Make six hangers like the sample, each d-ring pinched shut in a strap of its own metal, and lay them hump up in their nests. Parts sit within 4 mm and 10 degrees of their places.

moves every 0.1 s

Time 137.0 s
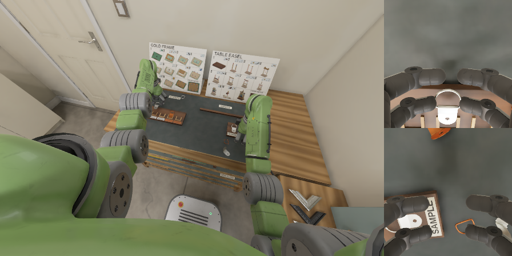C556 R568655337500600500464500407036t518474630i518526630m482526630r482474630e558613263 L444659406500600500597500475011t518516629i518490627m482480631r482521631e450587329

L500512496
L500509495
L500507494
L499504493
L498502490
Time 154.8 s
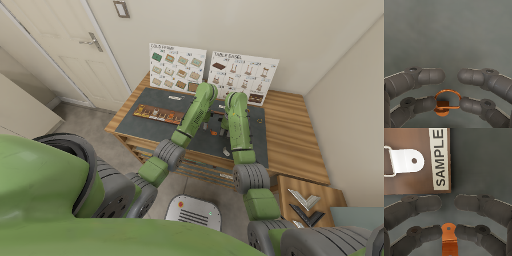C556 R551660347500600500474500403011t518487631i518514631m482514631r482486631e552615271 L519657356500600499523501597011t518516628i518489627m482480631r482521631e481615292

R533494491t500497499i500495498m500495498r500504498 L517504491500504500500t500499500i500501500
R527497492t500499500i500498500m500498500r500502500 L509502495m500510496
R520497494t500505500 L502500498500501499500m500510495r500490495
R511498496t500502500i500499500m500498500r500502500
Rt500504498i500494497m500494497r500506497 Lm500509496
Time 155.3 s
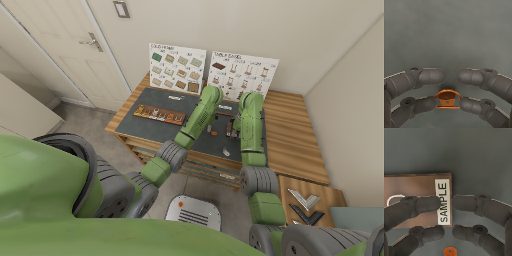C556 R564658343500600500474500403009t518486630i518511630m482512630r482488630e556614269 L524658354500600499527501596009t518515628i518490627m482480631r482521631e483615292

Rt500501500i500499500m500499500r500501500 Lt500501500i500499500r500491496
Rt500502501i500502501m500502501r500498501
Lm500508496
hold
L500499499m500509496
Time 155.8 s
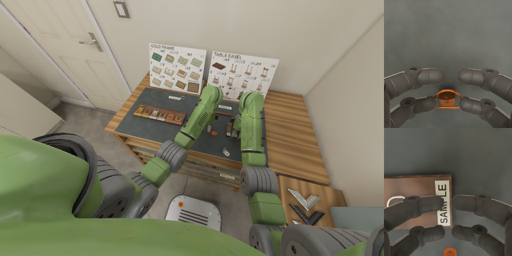C556 R564658343500600500474500403007t518488631i518511630m482511630r482488630e556614269 L524658354500600499527501596011t518516628i518489627m482480631r482521631e483615292

R499499499 L501499499
Lt500499500i500501500
Lr500490496
Lm500510495r500490495
hold
L499500498500499500500t500501500m500509496r500491496
L499501496500496500500i500499500
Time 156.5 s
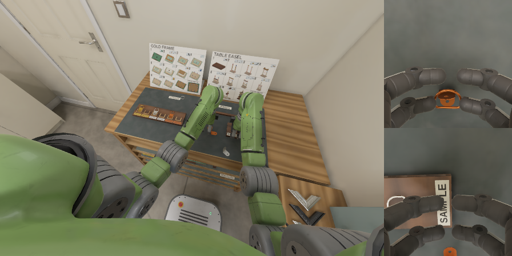C556 R564658343500600500474500403007t518489631i518512630m482511630r482488630e556614269 L524658353500600499525501597010t518516628i518490627m482480631r482521631e483615292

L500504496500495500500
L500508497
L500512498
L501513499t500499500
L502512499i500501500r500490496
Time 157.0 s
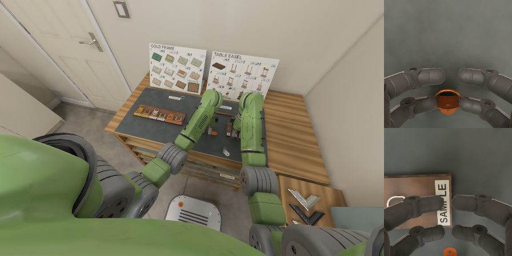C556 R564658343500600500474500403007t518489631i518512630m482511630r482488630e556614269 L525664353500600499522501598011t518516628i518489627m482480631r482521631e483618291

L502510499m500510496
L501509499
L500507498m500509496
L499505499t500501500i500498500m500508496r500492496
L499504499t500505501i500492502m500502498r500498498
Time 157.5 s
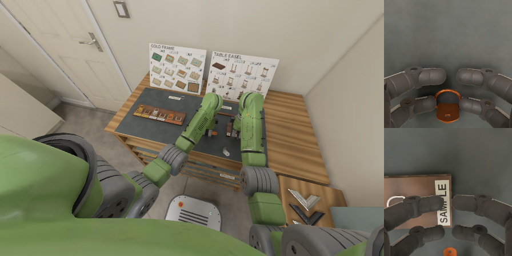C556 R564658343500600500474500403007t518489631i518512630m482511630r482488630e556614269 L525668353500600499522501598011t518516628i518489627m482480631r482521631e483620290

Lt500510502i500486503m500496499r500504499
L499500499t500510503i500485503m500493500r500506500
Lt500507502m500493500r500507500
Lt500503500m500496500r500504500
hold
hold
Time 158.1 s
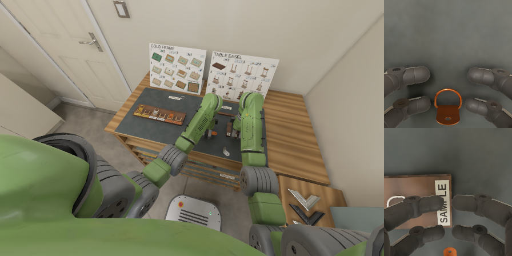C556 R564658343500600500474500403007t518489631i518512630m482511630r482488630e556614269 L525668353500600499522501598038t518527630i518473630m482473630r482527631e482621290

hold
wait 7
R495501500 L500498499
R486503502500499499500 L500496499
R477505505500498498500 L499492500500500498500
R470506507500498497500 L497488500499500494500
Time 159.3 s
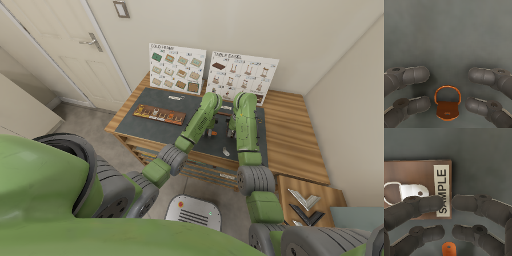C556 R557660345502600499476500403007t518489631i518512630m482511630r482488630e554614270 L525666353502600499522501598038t518527630i518473631m482473630r482527631e482620290

R467507508500498496500 L492489500497500484500
R468507507500498497500 L487494502494499471500
R473506506499498498500 L487498502494499470500
R480504504 L492498501497499482500
R488502502500499499500
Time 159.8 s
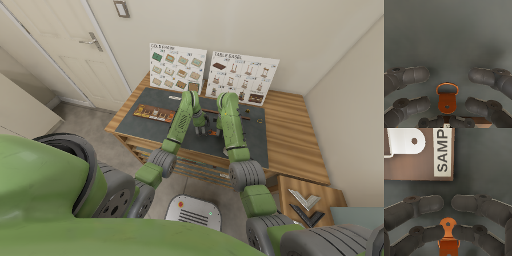C556 R545663348507600498479500402007t518489631i518512630m482511630r482488630e549614274 L522664353537593493521499598038t518527630i518473631m482473630r482527631e472626289

hold
R500500499
hold
hold
R495503500 Lt500494500i500505500m500505500r500495500
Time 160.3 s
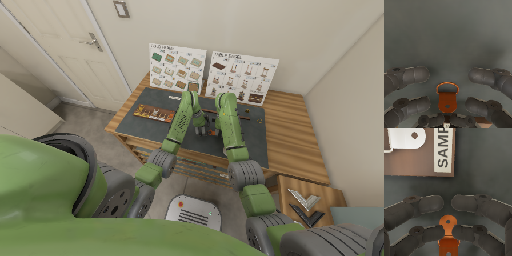C556 R543663349507600499479500402007t518489631i518512630m482511630r482488630e547615274 L522664353536593493521500598038t518527630i518473631m482473630r482527631e472626289

R492507501500501500500 L501500499499500500500
R491508501 L502501499t500495500i500505500m500505500r500495500
R492507501 L502501499i500505500m500505500r500495500
R494507500 L502502499t500499500i500505500m500505500r500495500
R496507499 L502502499t500498500i500505500m500505500r500495500
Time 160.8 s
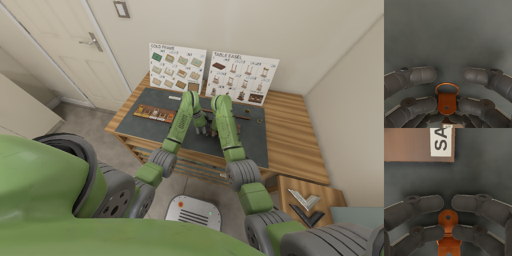C556 R539668350507600498479500402007t518489631i518512630m482511630r482488630e546616275 L523665353536593492521501598024t518521630i518481630m482481630r482519631e472626289

R498507498 L502501498t500497500i500505500m500505500r500495500
R499507497 L502500498t500497500i500505500m500505500r500495500
R500508496 L502500499t500496500i500505500m500505500r500495500
R500510495 L502501499t500496500i500505500m500505500r500495500
R500510496m500502502r500499502 L504500499t500496500i500505500m500505500r500495500
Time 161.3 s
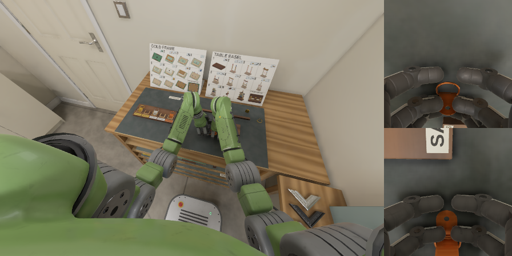C556 R539669350506600500479501402007t518489631i518512630m482510628r482489628e546618275 L524665353536593492521500598011t518515631i518488631m482488631r482512631e472626290

Rm500503503r500498503 L507499499t500496500i500503500
R500509497m500503504r500498504 L510499498t500496500
R499509497m500504505 L511499497t500498500m500501500
R498509497r500496505 L513498497t500499498i500504498m500504498r500496498
Rm500505506r500495506 L514497496t500497498i500507497m500506497r500493497
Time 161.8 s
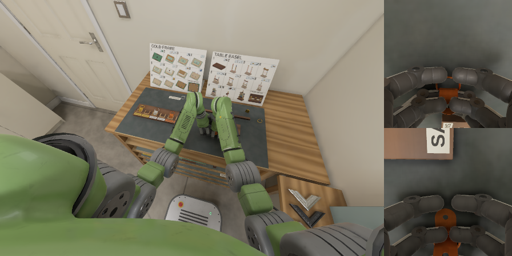C556 R539669350506600500478501402007t518489631i518512630m482509627r482491628e546618275 L528665353536593492521500598003t518511630i518492630m482492629r482509630e474626290

R496509497t500499500m500507507 L513497496t500495497i500508495m500508496r500491495
R495509497m500508507r500493507 L512497496i500506497
Rm500509508r500492507 L510497497t500500502i500495503m500497503r500504503
R495509496r500491507 L508497498r500505503
R498506497m500510508r500490507 L501497499500501500500m500496504r500506504
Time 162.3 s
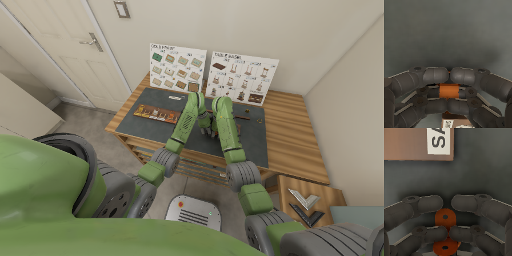C556 R539669350505600500478501402008t518488631i518512630m482508629r482491629e547618275 L529665353537593492521500598001t518509630i518492630m482493629r482506629e475626290

R501503497m500511508r500490507 L495496500m500495504r500506504
R504498498m500511508r500489507 L492493501i500499500r500506503
R507494498m500511506 L491490501t500502500i500497500m500496501r500505501
R511491497 L497487500501500507500t500503500m500498499r500501499
R516487495500500500500m500501499 L504486498503500512500m500500499
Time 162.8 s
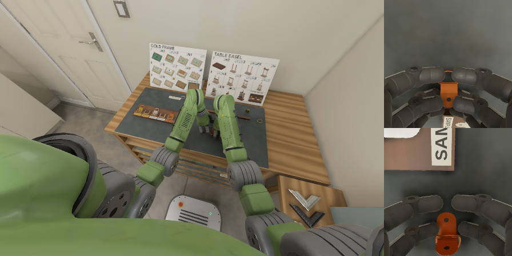C556 R543666349506600499479500402008t518488631i518512630m482520636r482481636e547616274 L527660352532595493521500598007t518511631i518489631m482488632r482513632e475624290

R525482493501500502500m500494495r500503497 L510487497504500515500t500501500m500500499
R533481491501500503500m500493495r500507495 L511491496503500513500r500499499
R537485491501500503500 L508495497502500508500m500500499
R537490492500500502500m500497498r500504497 L503498498
R532494492500500502500
